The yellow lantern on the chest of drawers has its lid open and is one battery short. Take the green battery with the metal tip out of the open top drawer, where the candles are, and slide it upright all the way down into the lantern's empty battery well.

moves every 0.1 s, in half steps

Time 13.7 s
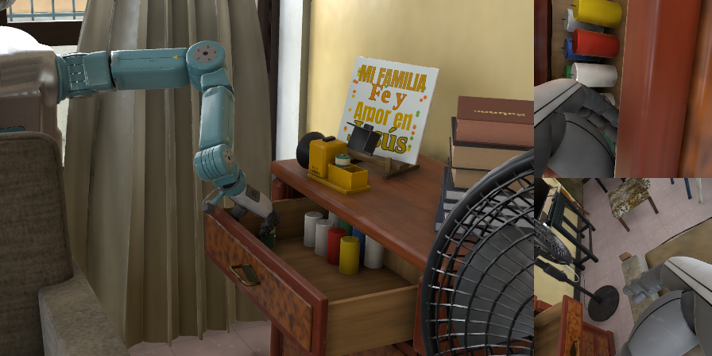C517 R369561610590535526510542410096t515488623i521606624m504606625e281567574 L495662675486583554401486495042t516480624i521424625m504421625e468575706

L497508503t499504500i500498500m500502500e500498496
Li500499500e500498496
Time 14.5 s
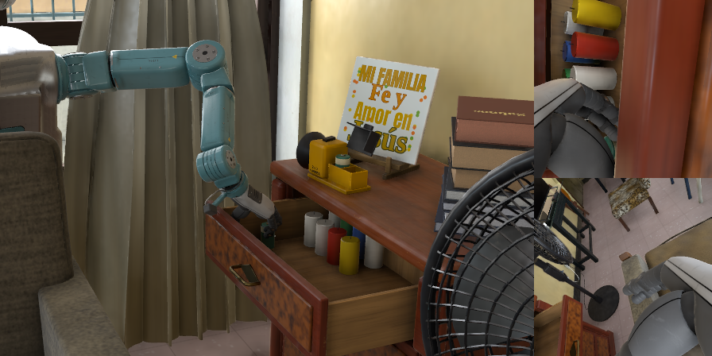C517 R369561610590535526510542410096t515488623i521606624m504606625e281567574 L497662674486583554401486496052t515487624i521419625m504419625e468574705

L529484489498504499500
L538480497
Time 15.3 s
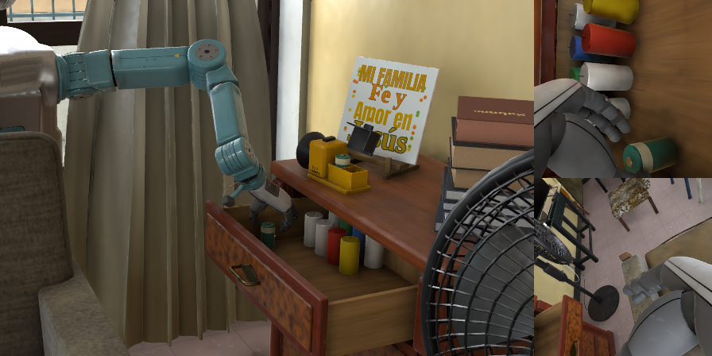C517 R369562610590535526510542410096t515488623i521606624m504606625e281567574 L506662682487584553401486499043t515480624i521423625m504422625e468575713

L501514513t500492500i500506500m500504500
L501508507t500505501i500499501m500501501
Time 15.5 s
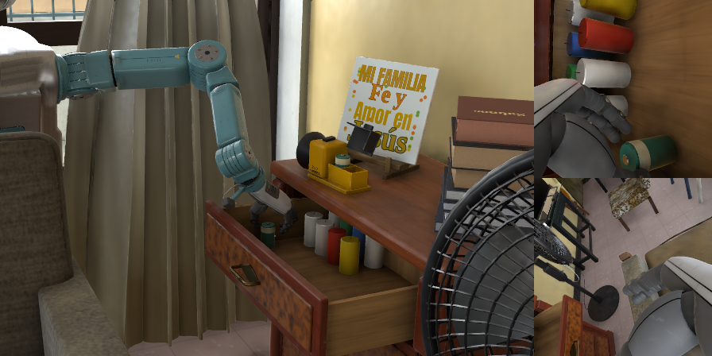C517 R369561610590535526510542410096t515488623i521606624m504606625e281567574 L506663683487584553401486499041t515479624i521424625m504423625e468575714

hold
Li500498500
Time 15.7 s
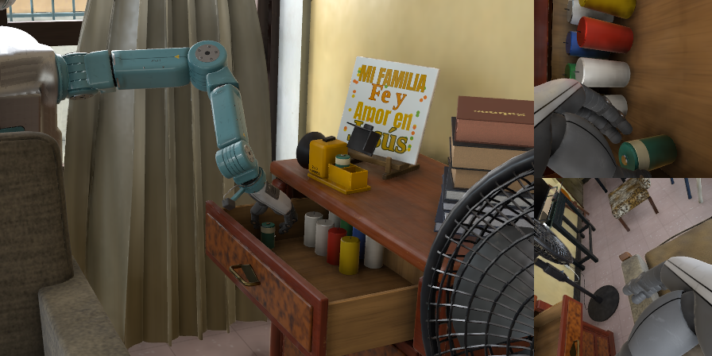C517 R369562610590535526510542410096t515488623i521606624m504606625e281567574 L506663683487584553401486499044t515482624i521423626m504423625e468575714

hold
Lt500497500i500504500m500503500
L499502502t500494500i500505500m500505500
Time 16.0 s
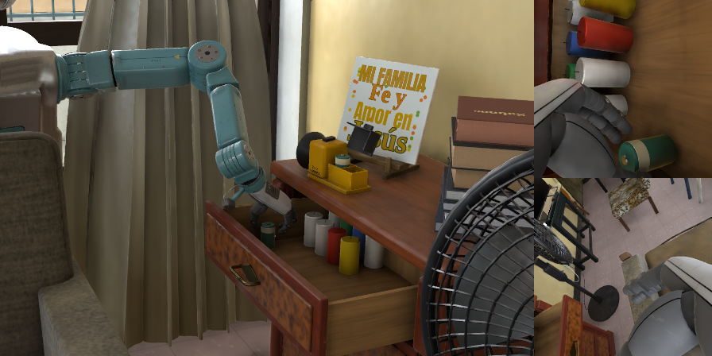C517 R369561610590535526510542410096t515488623i521606624m504606625e281567574 L506663683487584553401486499043t515482624i521425626m504424626e468575714

L496504505i500505500m500506500
Lt500495500i500506500m500506500
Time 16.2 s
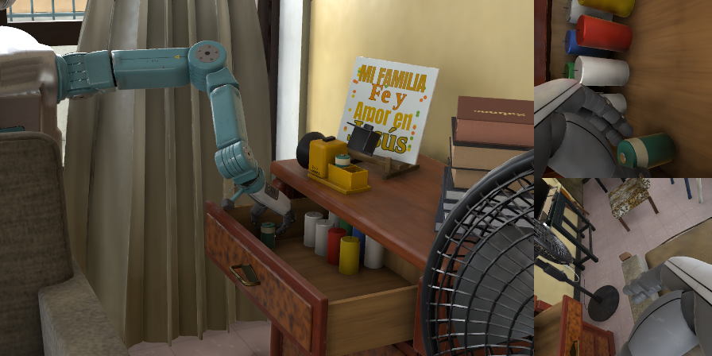C517 R369561610590535526510542410096t515488623i521606624m504606625e281567574 L505664684487584553401486499035t515479625i521428625m504428626e468576714

L499502502t500496500i500505500m500506500
Lt500496500i500505500m500506500
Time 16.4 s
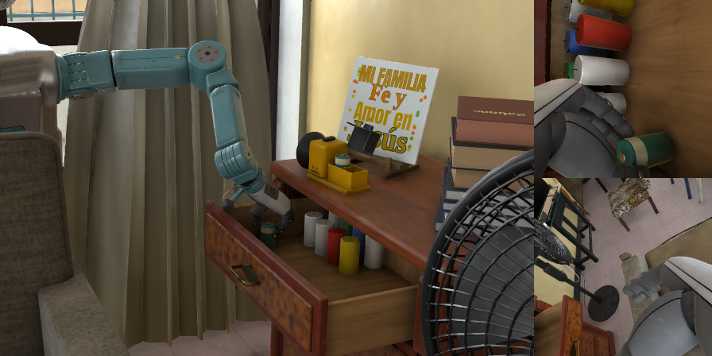C517 R369561610590535526510542410096t515488623i521606624m504606625e281567574 L506664684487584553401486499030t516477625i521431626m504432626e468576714

Lt500496500i500506500m500506500
Lt500499500i500501500m500501500
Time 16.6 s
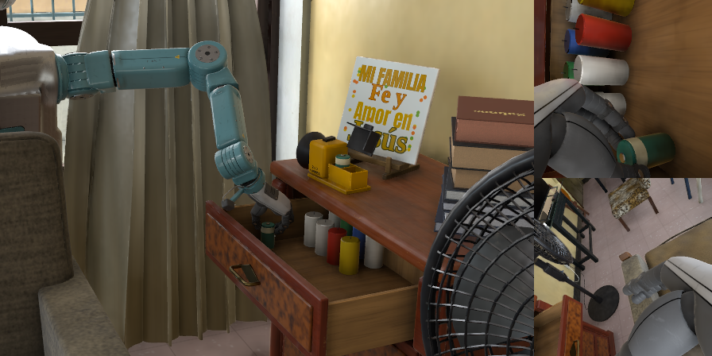C517 R369561610590535526510542410096t515488623i521606624m504606625e281567574 L506664684487584553401486499028t515477625i521433626m504434626e468576714

Lt500493499i500504499m500502499
Lt501487497i500506498m500503498
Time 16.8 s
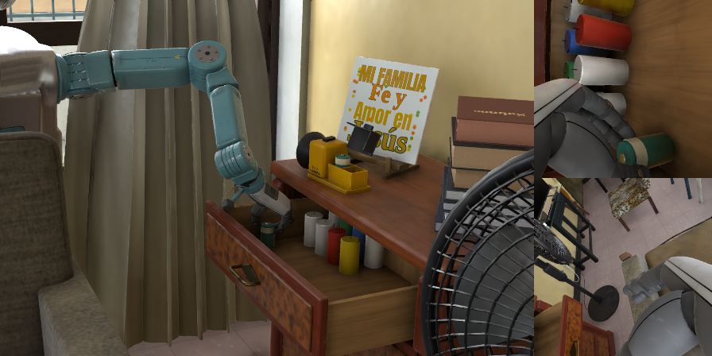C517 R369561610590535526510542410096t515488623i521606624m504606625e281567574 L506664684487584553401486499028t515476625i521433626m504433626e468576714

Lt501483495i500510497m500505498
hold
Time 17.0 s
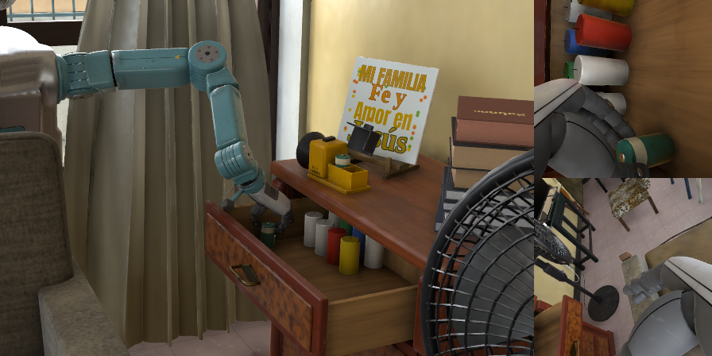C517 R369561610590535526510542410096t515488623i521606624m504606625e281567574 L506664684487584553401486499026t516474624i522434625m504433625e468576714

Lt501483496i499511497m500507498
L500498500t501484496
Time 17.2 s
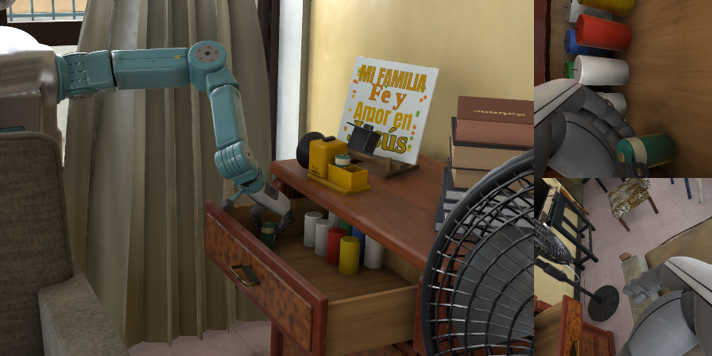C517 R369561610590535526510542410096t515488623i521606624m504606625e281567574 L506664684487584553401486499025t516474624i521434625m504434625e468576714

L499494497
L497488497500502500500
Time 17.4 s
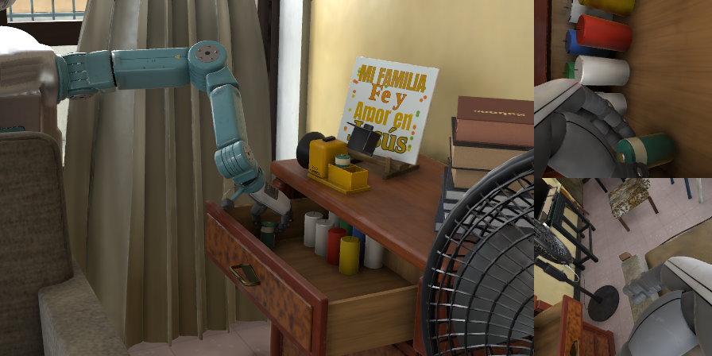C517 R369562610590535526510542410096t515488623i521606624m504606625e281567574 L505663684487584553401486499025t516474624i521434625m504434626e468576714

L499482493498506499500
L500476489496512498500
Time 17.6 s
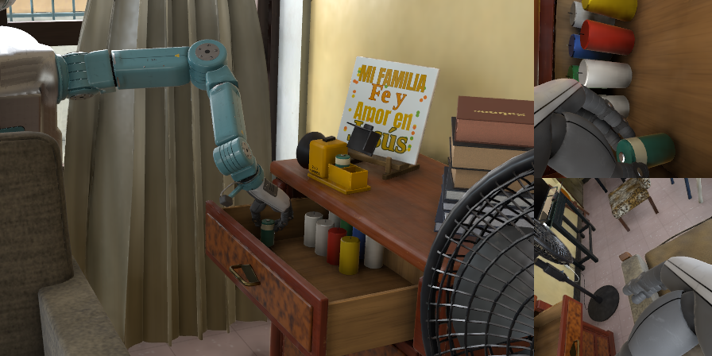C517 R369561610590535526510542410096t515488623i521606624m504606625e281567574 L505661683489584553401486502025t516474624i521434625m504434626e468575716

L501470483496518498500
L501464478496524500500
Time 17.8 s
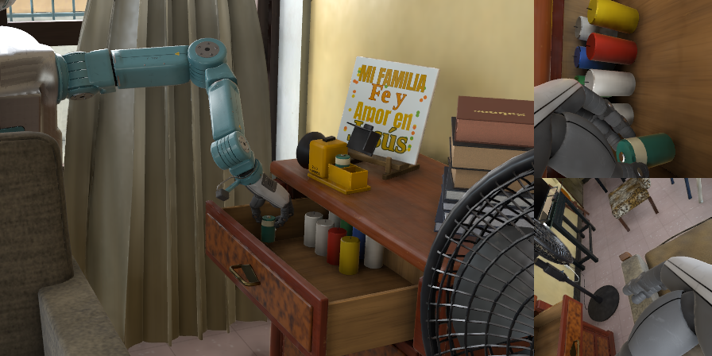C517 R369561610590535526510542410096t515488623i521606624m504606625e281567574 L506658681494585552401487510025t516474624i521434625m504434626e467574718

L502456475496528500500
L503450473498532499500
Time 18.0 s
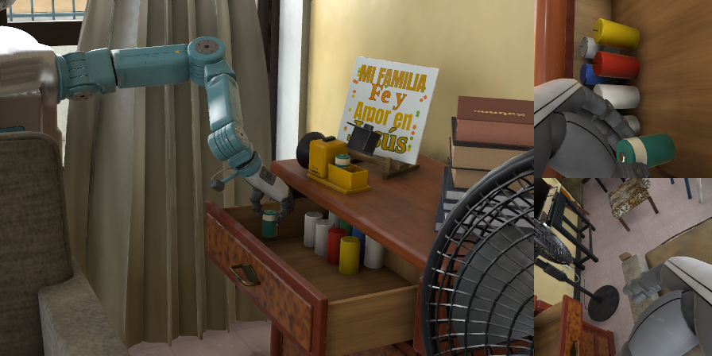C517 R369561610590535526510542410096t515488623i521606624m504606625e281567574 L506653678499586551403487520025t516474624i521434625m504434626e467574721

L507446470498536499500
L509442471500536500500
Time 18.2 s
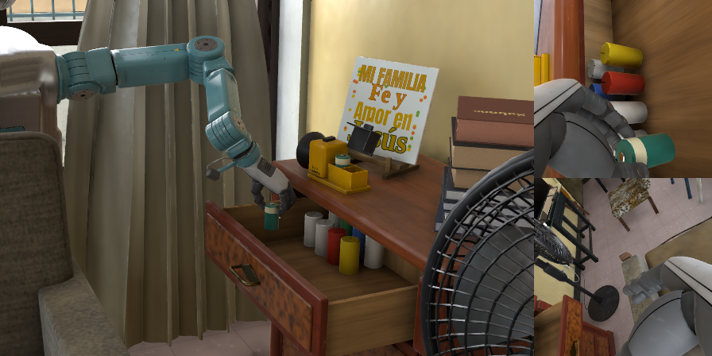C517 R369562610590535526510542410096t515488623i521606624m504606625e281567574 L507647675506586550407487534025t516474624i521434625m504434626e466574724

L510442472500536500500
L515442472500536500500
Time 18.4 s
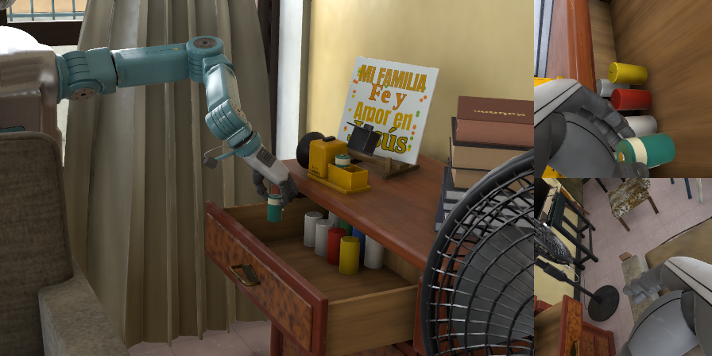C517 R369561610590535526510542410096t515488623i521606624m504606625e281567574 L509641672513586549412487546025t516474624i521434625m504434626e465574727

L517442472500538500500
L518440475500538500500
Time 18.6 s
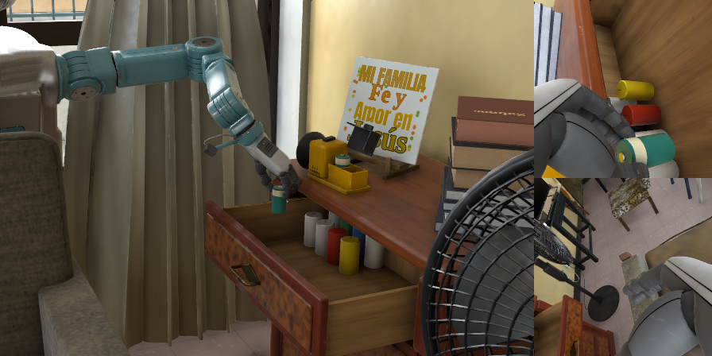C517 R369562610590535526510542410096t515488623i521606624m504606625e281567574 L511635669520586547419487558025t516474624i521434625m504434626e465574729

L520440476500538500500
L523442477500536500500
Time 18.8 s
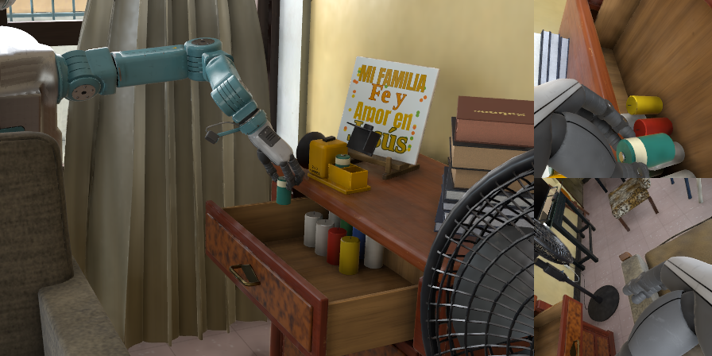C517 R369561610590535526510542410096t515488623i521606624m504606625e281567574 L514628666526586543428487568025t516474624i521434625m504434626e464574731

L525444478500536500500
L526446481500538500500
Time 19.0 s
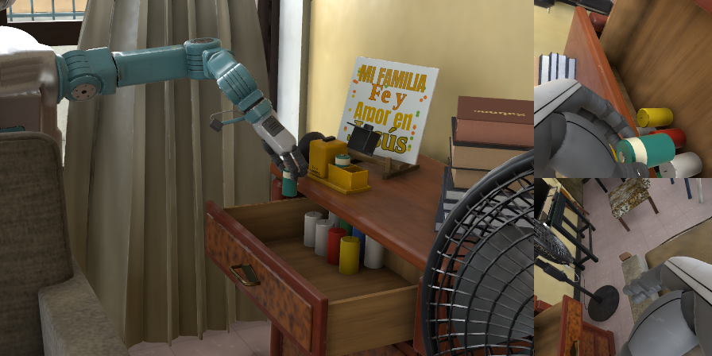C517 R369562610590535526510542410096t515488623i521606624m504606625e281567574 L517623664531586540438487577025t516474624i521434625m504434626e464574732

L530448483501538498500
L531452483501536498500
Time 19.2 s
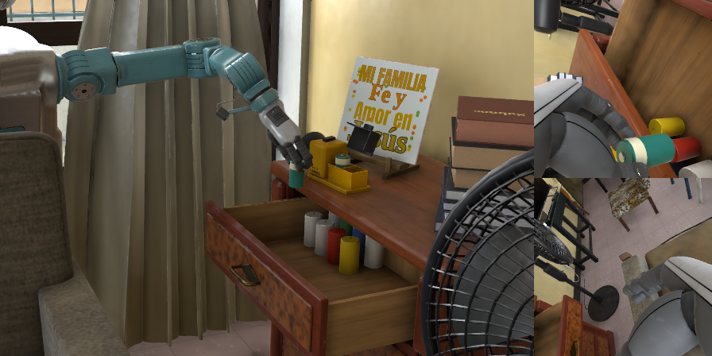C517 R369561610590535526510542410096t515488623i521606624m504606625e281567574 L520617662537586535449487585025t516474624i521434625m504434626e464574733

L534454487500536500500
L537456490500536500500
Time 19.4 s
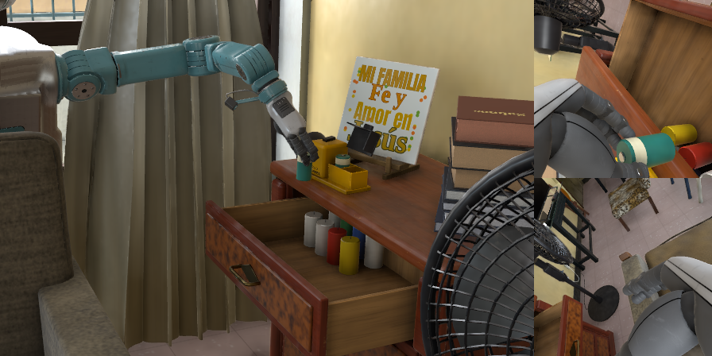C517 R369562610590535526510542410096t515488623i521606624m504606625e281567574 L524612660541586530461487591025t516474624i521434625m504434626e464572732

L541460492500538500500
L542464495501538498500
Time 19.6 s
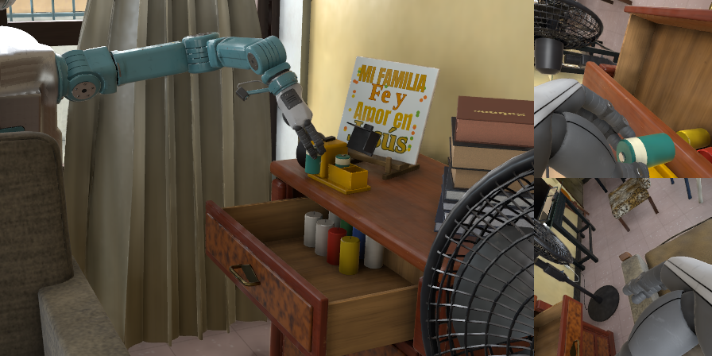C517 R369561610590535526510542410096t515488623i521606624m504606625e281567574 L529608659544586524474487596025t516474624i521434625m504434626e464570731

L545470498501538498500
L545476503500536500500
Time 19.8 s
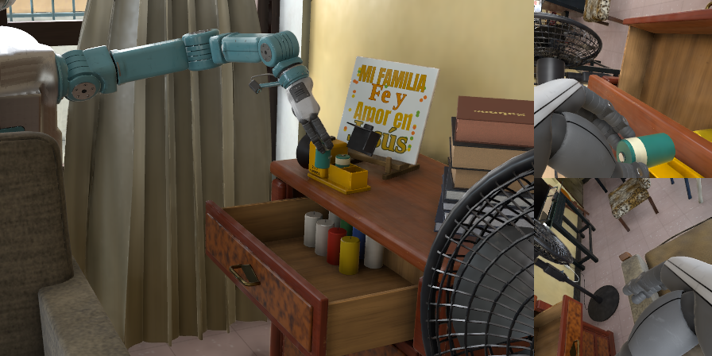C517 R369561610590535526510542410096t515488623i521606624m504606625e281567574 L533605659547586518487487598025t516474624i521434625m504434626e464568729

L545486507500534500500t500484496m501507497
L543494511501532498500
